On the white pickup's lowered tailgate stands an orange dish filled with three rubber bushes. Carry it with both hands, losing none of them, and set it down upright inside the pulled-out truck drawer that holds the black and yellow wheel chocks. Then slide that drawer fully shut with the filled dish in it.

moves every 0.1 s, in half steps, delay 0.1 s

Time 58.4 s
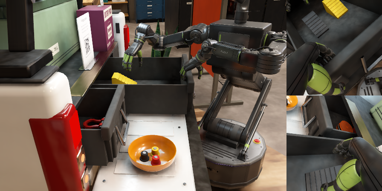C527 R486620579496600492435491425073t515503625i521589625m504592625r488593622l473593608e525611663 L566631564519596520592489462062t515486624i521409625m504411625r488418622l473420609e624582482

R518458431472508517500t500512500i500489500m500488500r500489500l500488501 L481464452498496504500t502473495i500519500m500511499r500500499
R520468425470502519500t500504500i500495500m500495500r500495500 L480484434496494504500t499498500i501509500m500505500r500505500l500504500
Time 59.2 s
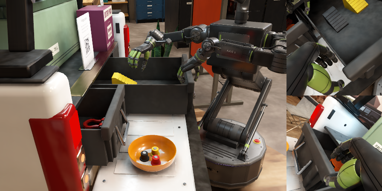C527 R493612546471584455448447434035t516523624i521572625m504576625r488577622l473579609e519608656 L556628538512598516595493471044t515483625i521424626m504423626r488423621l472421609e635582475

R520532407489472520500 L480524432494492504500
R518540408492470518500m500501500 L480526432494492504500
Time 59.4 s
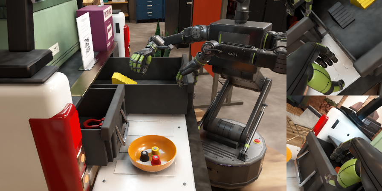C527 R494615536469580448459440432040t515520624i521575625m504575625r488577622l473579609e518617648 L554630530511598514596493474044t515483625i521424626m504423626r488423622l472421609e636584474

R514546410498468516500 L480528434496494504500
R510552412504466512500 L480530436496494504500
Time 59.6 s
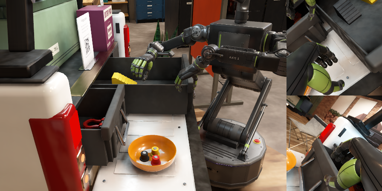C527 R496619526470577443470436429043t515518624i521576625m504576625r488577622l473579609e517622641 L551633523509599513597494477044t515483625i521424626m504423626r488423622l472421609e638586474

R506554414508466508500 L480530436494492504500
R504554420514468504500 L480530436494492504500
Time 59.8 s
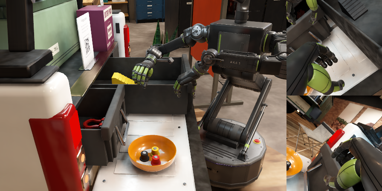C527 R497625516475577442482437424044t515518624i521576625m504576625r488577622l473579609e515622634 L549637516507599512598495479044t515483625i521424626m504423626r488423622l472421609e638589473

R502552426518470502500 L480532436496494504500e502514500
R500550434522472497500 L480532438496494504500
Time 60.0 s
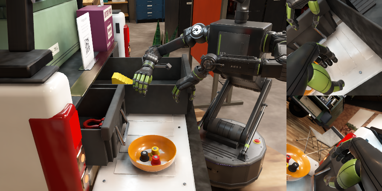C527 R497632507481581444492442419044t515517624i521576625m504576625r488577622l473579609e512619626 L546640509506599510598496482044t515483625i521424626m504423626r488423622l472421609e639590473

R500548440524474495500 L480534438494494504500
R503546444526476495500 L480534438494494504500
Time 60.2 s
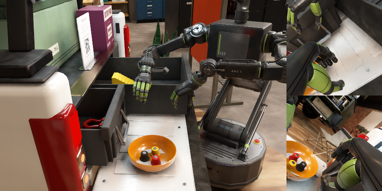C527 R497637501487585450499449414044t515517624i521576625m504576625r488577622l473579609e510616618 L543644502504599509599497484044t515483625i521424626m504423626r488423622l472421609e638592474

R505544448528480493500 L482534438496492504500
R505540456530482493500 L482532438496492504500
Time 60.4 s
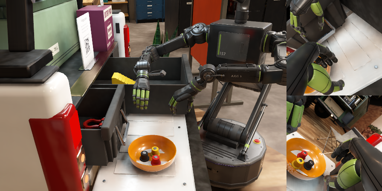C527 R497643495493590458506458409044t515517624i521576625m504576625r488577622l473579609e510616608 L541648495503600507599498487044t515483625i521424626m504423626r488423622l472421609e638595474

R507540460532484493500 L482534438494494504500
R509540466532488495500 L480532438494494504500
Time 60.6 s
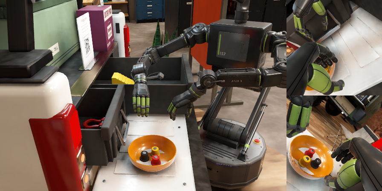C527 R498648491499595468511468406044t515517624i521576625m504576625r488577622l473579609e511615599 L539652488502600506599499489044t515483625i521424626m504423626r488423622l472421609e637598475

R511538472532490495500 L480532438496492504500
R513536478534492497500 L482532436496492504500
